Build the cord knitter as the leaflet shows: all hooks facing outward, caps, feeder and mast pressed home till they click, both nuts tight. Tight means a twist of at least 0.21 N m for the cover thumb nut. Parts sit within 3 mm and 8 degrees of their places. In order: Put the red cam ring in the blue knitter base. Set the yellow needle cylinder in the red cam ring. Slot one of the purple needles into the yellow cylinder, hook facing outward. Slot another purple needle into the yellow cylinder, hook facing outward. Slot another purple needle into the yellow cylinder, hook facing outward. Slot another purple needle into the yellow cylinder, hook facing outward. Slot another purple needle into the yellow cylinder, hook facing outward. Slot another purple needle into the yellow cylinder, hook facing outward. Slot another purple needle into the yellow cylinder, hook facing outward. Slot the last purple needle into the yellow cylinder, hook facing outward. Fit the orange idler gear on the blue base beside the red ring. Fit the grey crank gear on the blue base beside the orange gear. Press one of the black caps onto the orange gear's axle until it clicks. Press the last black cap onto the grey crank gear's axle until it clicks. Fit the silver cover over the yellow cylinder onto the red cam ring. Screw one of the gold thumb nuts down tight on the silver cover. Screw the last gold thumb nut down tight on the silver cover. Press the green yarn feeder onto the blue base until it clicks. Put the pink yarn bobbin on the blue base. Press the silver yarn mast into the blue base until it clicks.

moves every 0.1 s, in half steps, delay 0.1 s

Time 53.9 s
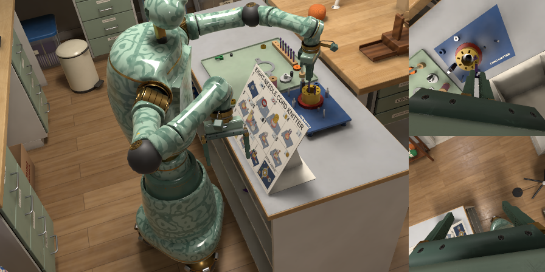C542 R486737484505591458401500488110e431698457 L570762609500600500454500411011e520713661

L499514502
L499512502
hold
hold
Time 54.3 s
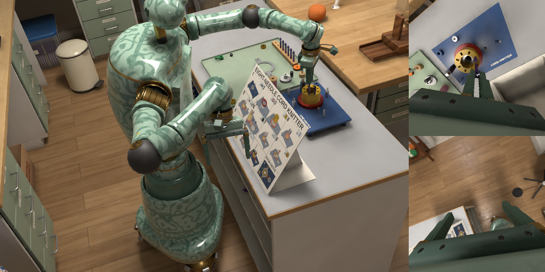C542 R486737484505591458401500488110e431698457 L570765609500600500454500411011e520715662

hold
hold
L500512500
L500526500
L500530500
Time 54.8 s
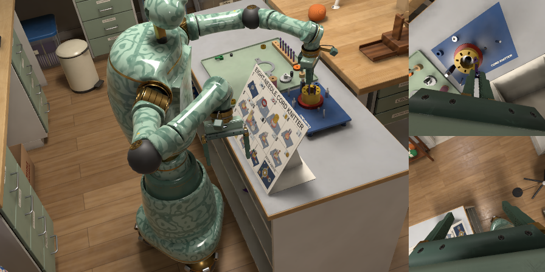C542 R486737484505591458401500488110e431698457 L570767609500600499454499411011e520717662

L499526502
L497520501
L497514501
L500506500
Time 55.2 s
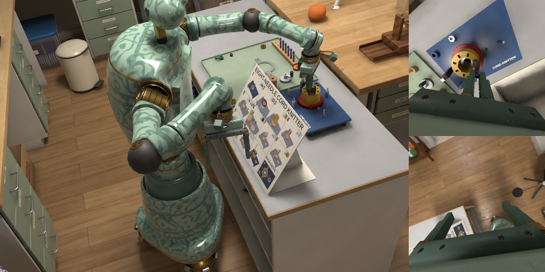C542 R486737484505591458401500488110e431698457 L570773609500600499454500411011e520719662

L500502500
hold
hold
L499500502500498500510
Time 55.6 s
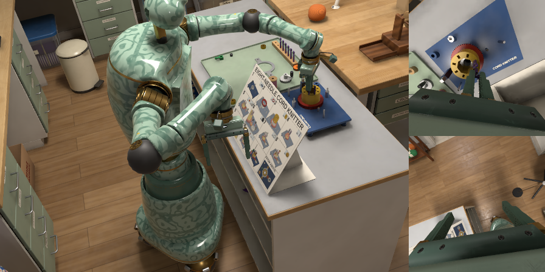C542 R486737484505591458401500488110e431698457 L570773609500600500454500411011e520719662

L499500502500498500506
hold
hold
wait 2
L499478502500502500500
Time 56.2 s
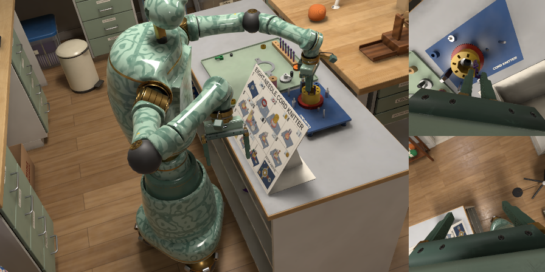C542 R486737484505591458401500488110e431698457 L570773609500600500455500411017e520719662

L498458511500506500500
L495458536500512500500
L490472568500522500500
L488482600500538500500
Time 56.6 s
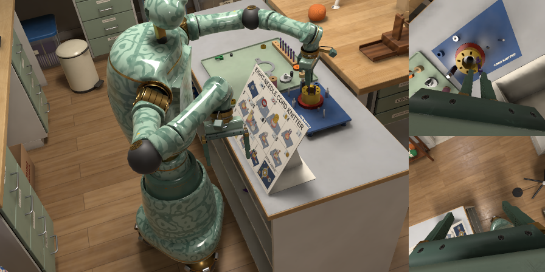C542 R486737484505591458401500488110e431698457 L569766614500600500449500414017e519716670

L487490618500552500500
L487496626500562500500
L486500628500570500500
L486504628502576501500
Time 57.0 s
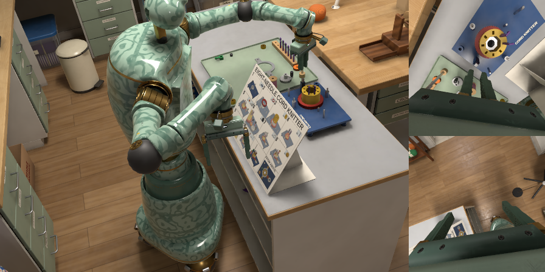C542 R486737484505591458401500488110e431698457 L567764640501600499418500442017e511719691

L487506626502580501500
L485508625502584501500
L484510623501584498500
L487510622501582498500
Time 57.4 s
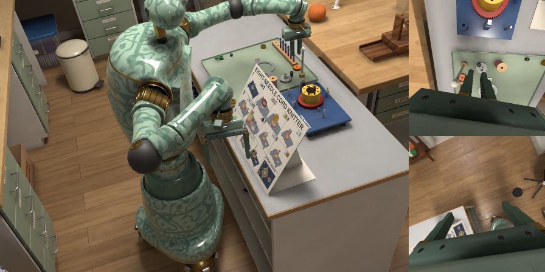C542 R486737484505591458401500488110e431698457 L564766668499600499400500501017e500724705

L487512622503582499500
L486516624503582499500
L487516626503580499500
L488518625503574499500
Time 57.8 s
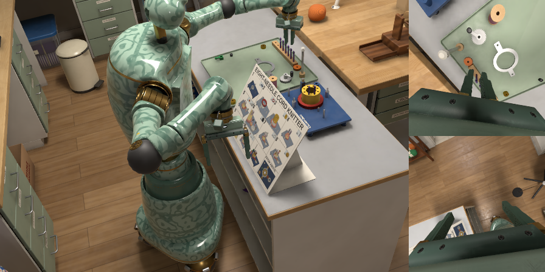C542 R486737484505591458401500488110e431698457 L561769696499600500420500560017e491727713

L487522622501568498500
L487528618501558498500
L488532609503546499500
L492534581503532499500
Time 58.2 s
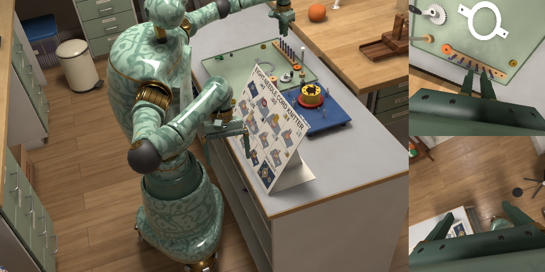C542 R486737484505591458401500488110e431698457 L558775722499600500457500590017e487729716

L495530548501518498500
L498518520501508498500
hold
hold
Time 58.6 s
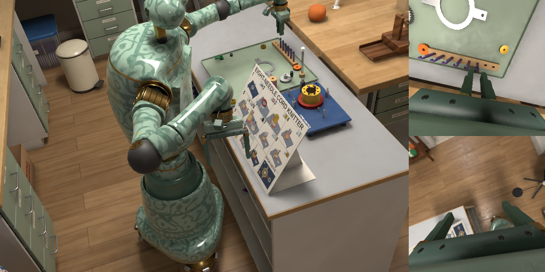C542 R486737484505591458401500488110e431698457 L557780732500600500468500595017e487730716

hold
L500500500
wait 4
L500498500
L501498498
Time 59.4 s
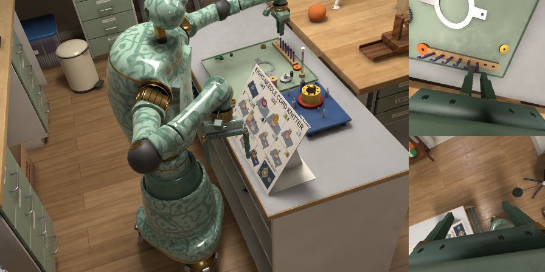C542 R486737484505591458401500488110e431698457 L558780732500600501468499595017e487730716

hold
hold
hold
L499520502
L502540501
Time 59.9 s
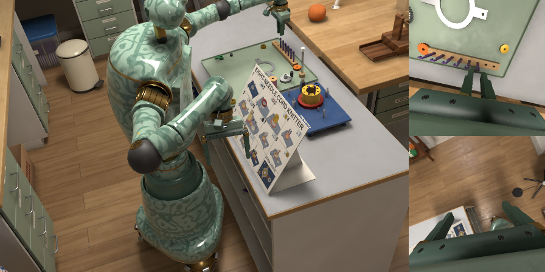C542 R486737484505591458401500488110e431698457 L558780731500600501468499595017e487731715

L502542501
L500530500
L500516500
hold
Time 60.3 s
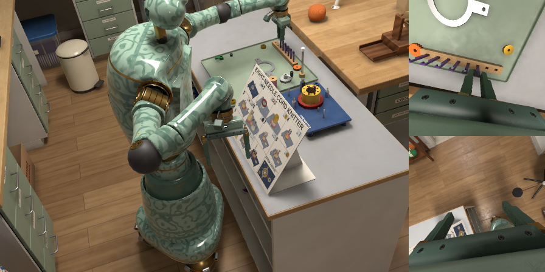C542 R486737484505591458401500488110e431698457 L558788732499600500468499595017e488734714

hold
L497498501500500500492
hold
hold
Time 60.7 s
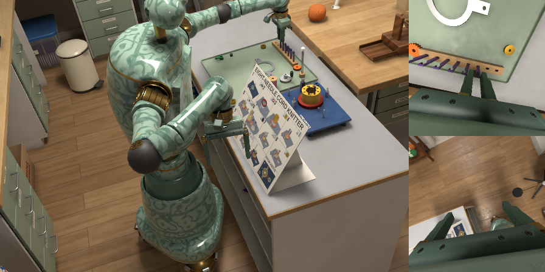C542 R486737484505591458401500488110e431698457 L558789732500600500468499595011e488734714

hold
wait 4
L500476500500500500495
L500450500
L498428499
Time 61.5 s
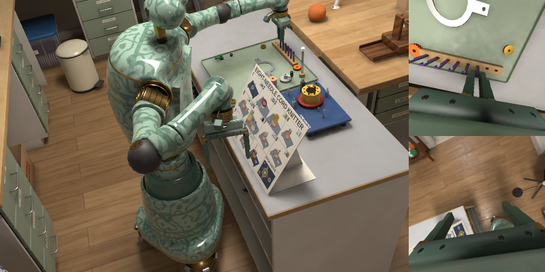C542 R486737484505591458401500488110e431698457 L558785732500600500468499595011e488732715

L499418495
L501410482499496502500
L506408466499492502500
L511416437500488500500
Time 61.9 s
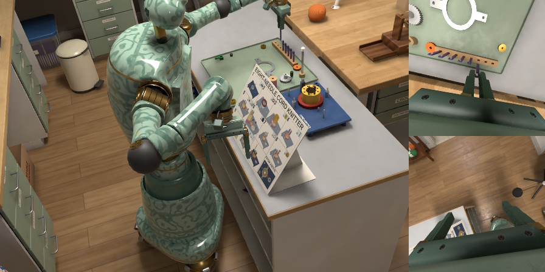C542 R486737484505590458401500488110e431698457 L558767729500600500466500594011e489725715

L515426414500484500500
L518442402499482502500
L521454392499480502500
L521464388499478502500
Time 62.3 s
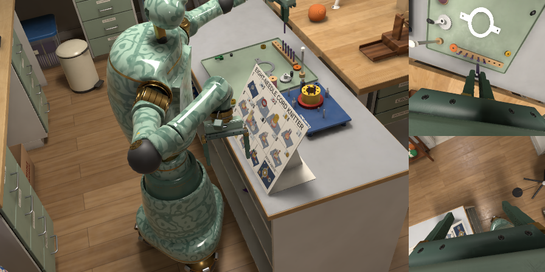C542 R486737484505590458401500488110e431698457 L562752710500600501454499589011e494719711

L521472385497478501500
L521480380498476499500
L521486380498476499500
L522490383498476499500
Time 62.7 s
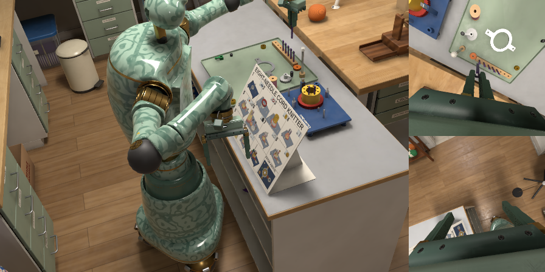C542 R486737484505590458401500488110e431698457 L567746684500600501439499579011e503715703

L522492383498476499500
L522496383500476500500
L522500383500476500500
L522504383498478499500
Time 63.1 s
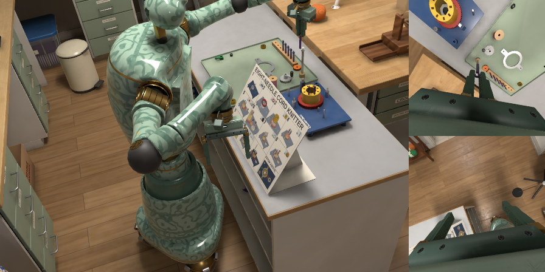C542 R486737484505590458401500488110e431698457 L572745658500600501425499567011e512711688

L521508385498480499500
L521512385499480497500
L520514387499482497500
L519520391501486498500
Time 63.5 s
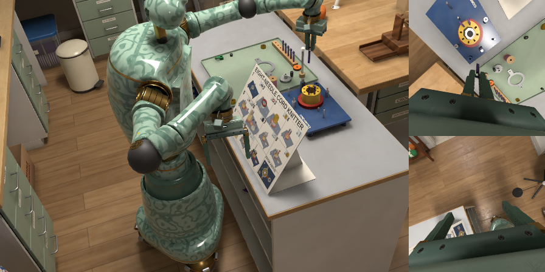C542 R486737484505590458401500488110e431698457 L576747632501600501416500554011e519710669

L520528398501488498500
L514532427498492499500
L509534457498496499500
L504532481
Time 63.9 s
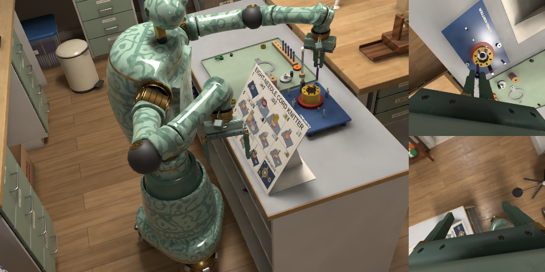C542 R486737484505591458401500488110e431698457 L580754613500600501412500547011e521712651

L500526496
L499514502
hold
L499500502
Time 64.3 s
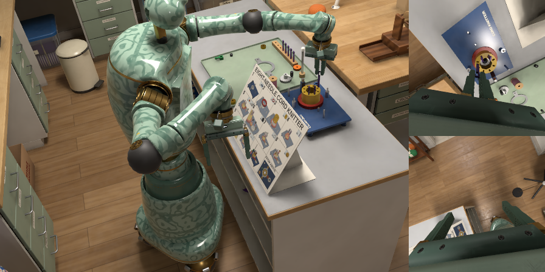C542 R486737484505591458401500488110e431698457 L580758612501600501411500547011e521714652

hold
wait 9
L499512502498500499500
L499524502
L499524502
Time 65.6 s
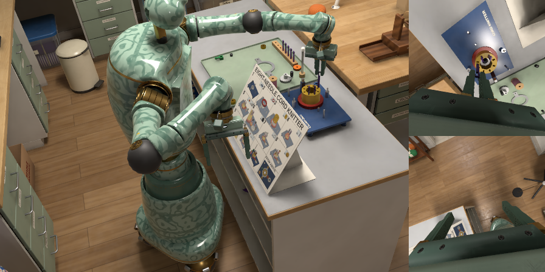C542 R486737484505591458401500488110e431698457 L580761612501600500411501547011e521716653

L497520501
L498514499
L500510500
hold
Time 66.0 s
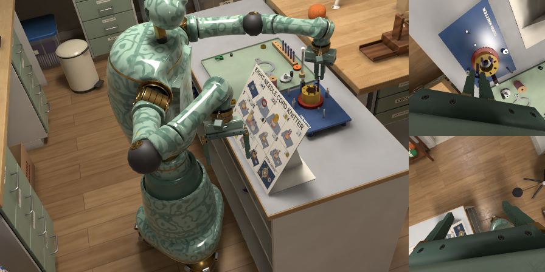C542 R486737484505591458401500488110e431698457 L580765612501600500412501547011e521718653

hold
hold
L499512502
L499526502
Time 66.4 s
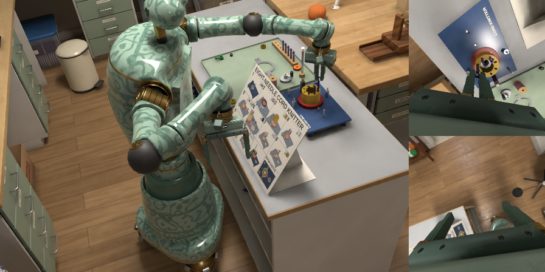C542 R486737484505591458401500488110e431698457 L580765612501600500412501547011e521719653

L500530500
L500528500
L499522502
L499512502
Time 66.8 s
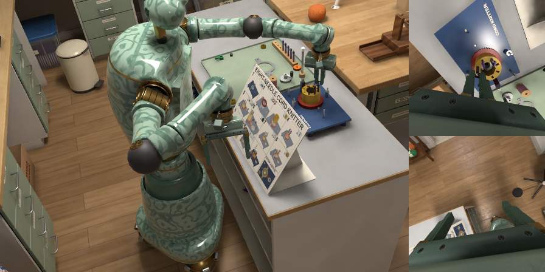C542 R486737484505591458401500488110e431698457 L580772612501600500412501547011e520723653

L500506500
hold
hold
L499500502500500500510
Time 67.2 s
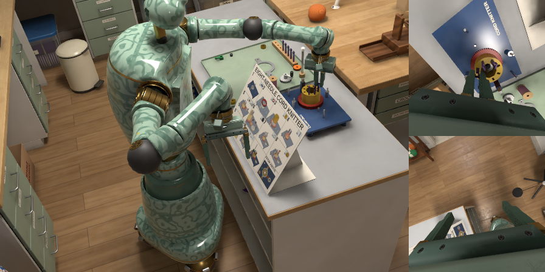C542 R486737484505591458401500488110e431698457 L580773612501600500412501547011e520723653

L499500502500500500506
hold
L498498499
hold
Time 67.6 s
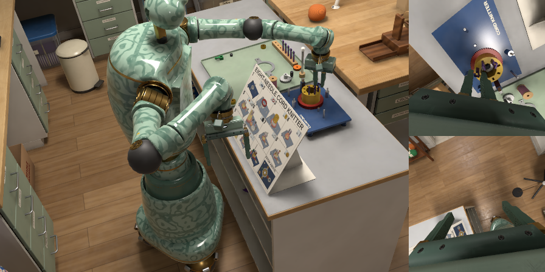C542 R486737484505591458401500488110e431698457 L580773612501600500412501547017e520723653

hold
hold
L499478502
L498456508500496500500
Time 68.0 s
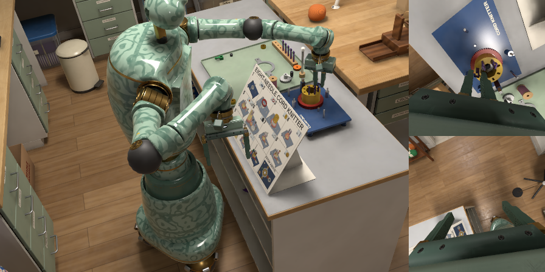C542 R486737484505591458401500488110e431698457 L580773612501600500412501547017e520722653

L493452533500486500500
L488458560500476500500
L485466590500462500500
L479474612500448500500
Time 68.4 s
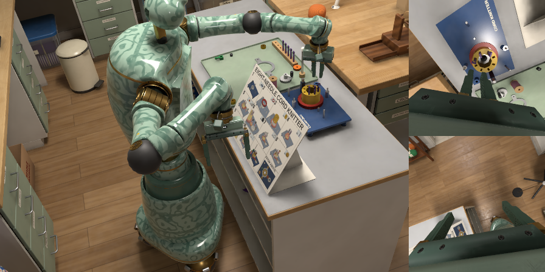C542 R486737484505591458401500488110e431698457 L579763621502600500406501534017e519718667

L474484624499436502500
L476490625499428502500
L477496623499422502500
L475500622498418503500
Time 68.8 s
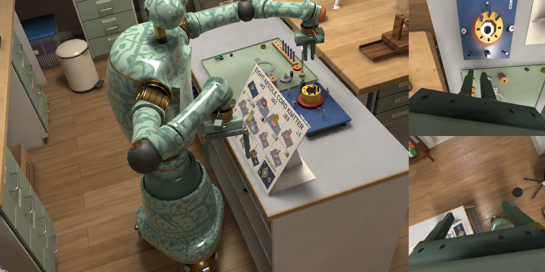C542 R486737484505591458401500488110e431698457 L574760648502600501401502484017e512716690

L477502619498418503500
L478504617501416503500
L479508612501418503500
L478512614500418500500
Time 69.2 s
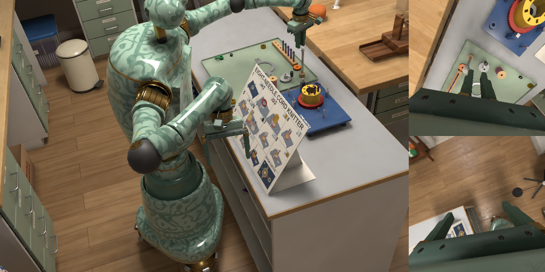C542 R486737484505591458401500488110e431698457 L569761674500600501430501428017e502714704

L478514617500418500500
L477518619499420502500
L477526619500426500500
L477534619502432501500
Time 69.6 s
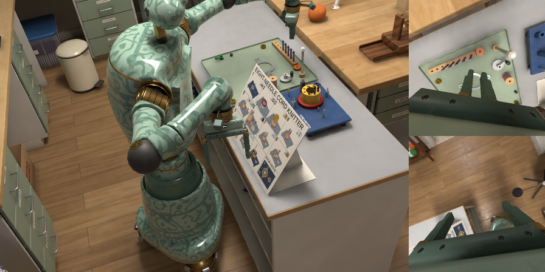C542 R486737484505591458401500488110e431698457 L565765700500600500486500401017e492715713

L481544609500442500500e477506519
L482552594500452500500
L488550565501468498500
L494544534501482498500
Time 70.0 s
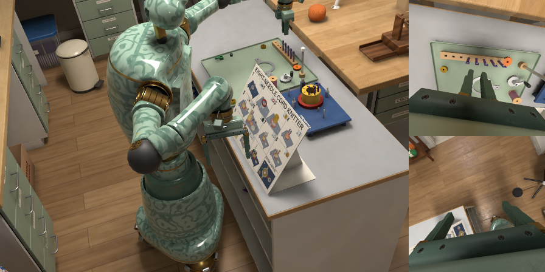C542 R486737484505591458401500488110e431698457 L560775723499600500527500404017e489718716

L498524511
hold
hold
hold
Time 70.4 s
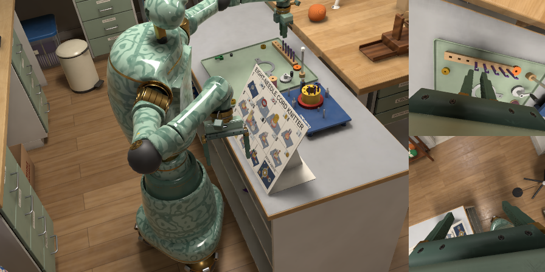C542 R486737484505591458401500488110e431698457 L560780725500600500532500405017e489719716

L500500500
hold
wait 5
L499498497
hold
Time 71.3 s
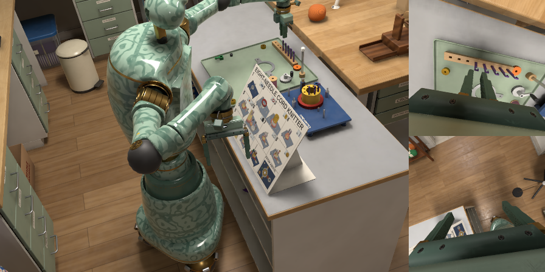C542 R486737484505591458401500488110e431698457 L560780725500600500532500405017e489719716

hold
hold
L497520501502498501500
L497540501
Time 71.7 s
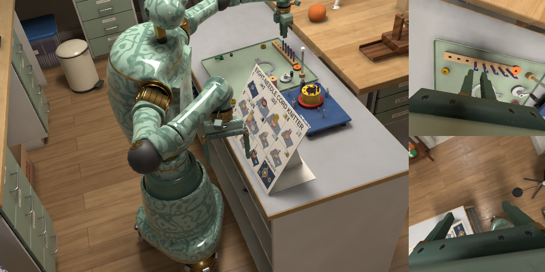C542 R486737484505591458401500488110e431698457 L560781725499600501532501405017e489719716

L497542501
L499532502
L500516500500500500500
L498504499
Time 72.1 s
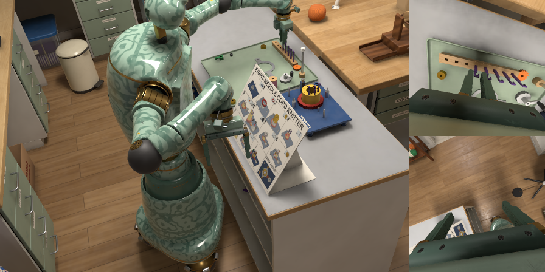C542 R486737484505591458401500488110e431698457 L560789725499600501532501405017e489722715

hold
hold
hold
L500498500500500500492
hold
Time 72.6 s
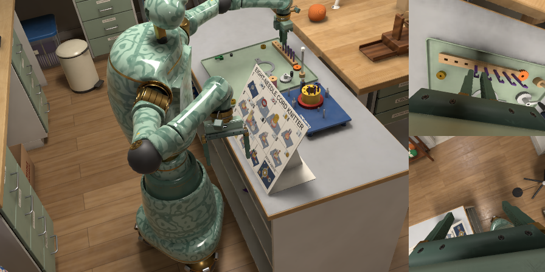C542 R486737484505591458401500488110e431698457 L560789725499600501532501405011e489722715

hold
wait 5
L499476502500500500495
L499450502
L498430499500502500500
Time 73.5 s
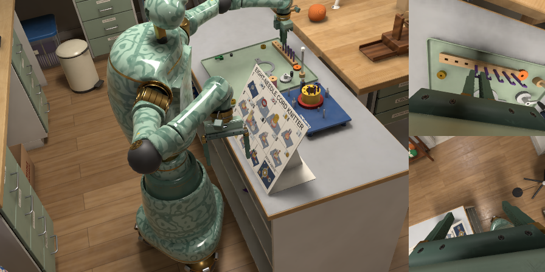C542 R486737484505591458401500488110e431698457 L560785725499600501532501405011e489720716

L499420495500504500500
L499416478499510502500
L501420459499518502500
L504426429500528500500
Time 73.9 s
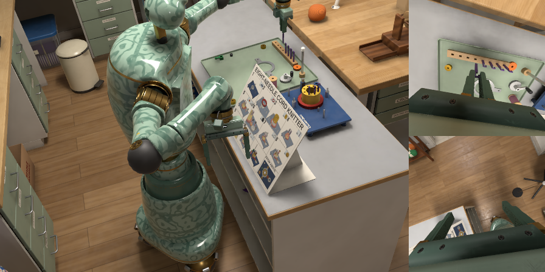C542 R486737484505590458401500488110e431698457 L560768722499600501527501404011e488715717

L504436405500536500500e515472490
L505448392499544502500
L506458386499548502500
L507470381499552502500
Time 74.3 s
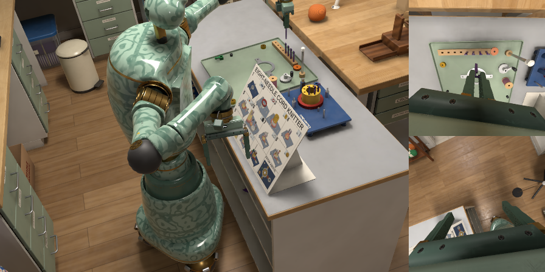C542 R486737484505590458401500488110e431698457 L561755701500600501498501400011e492710714

L506476378499554502500
L507480381497556501500
L507484381498556499500
L506488378498558499500
